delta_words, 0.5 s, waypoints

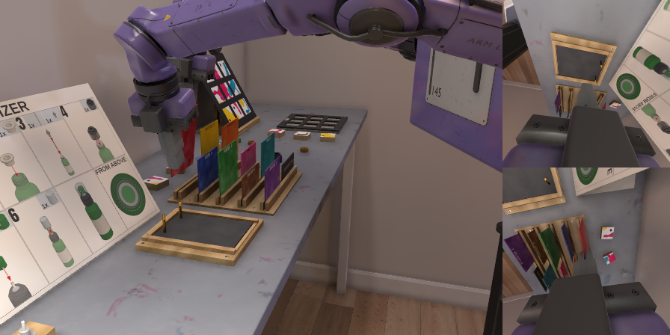R -142 216 1039, -13 99 1, -94 -12 31, 1. L -130 245 777, 10 96 28, -95 0 32, 0. Base. Camera 1273, 0 32 95, 100 1 0

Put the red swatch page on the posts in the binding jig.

R right 23 up 20 near 70 tipaway 2 ccw 2 tipleft 24 close 1 L right 0 tipaway 0 B500500500
